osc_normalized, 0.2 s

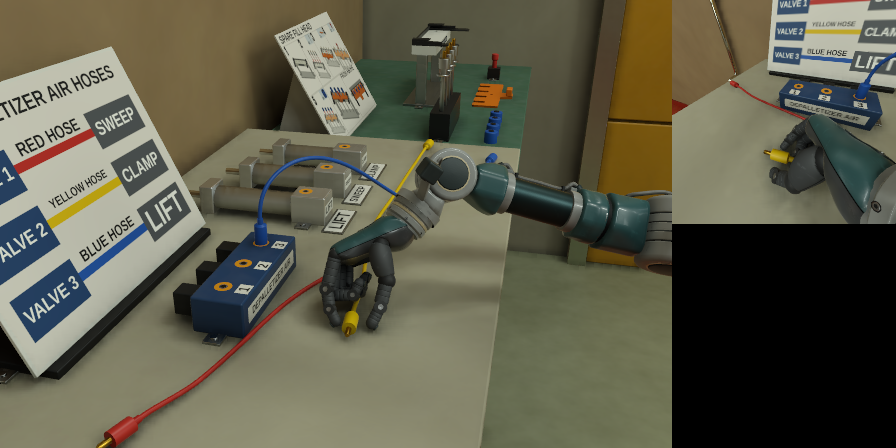R 546 -305 864, 3 62 -79, 100 -5 0, 18, tips 16 23 124, 15 69 125, 7 44 74, -10 40 66, -21 39 60. Base. Camera 484 447 1332, 10 -91 -41, -99 -10 -1

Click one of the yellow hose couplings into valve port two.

[0.001, 0.002, 0.009, 0.000, 0.000, 0.000, 0.77, 0.000, 0.018, 0.000, 0.001, -0.031, -0.004, 0.000, 0.000, 0.000, 0.000, 0.000, 0.000, 0.000, 0.000, 0.000, 0.000, 0.000, 0.000]
